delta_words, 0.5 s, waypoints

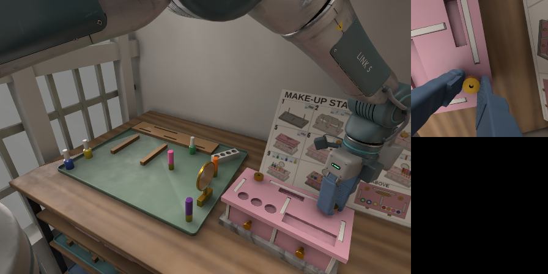R 311 376 378, 0 100 0, 89 0 46, 24. Base. Camera 483, 2 49 87, 100 -4 0

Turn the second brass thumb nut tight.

R left 2 near 14 cw 69 close 6 B500500500
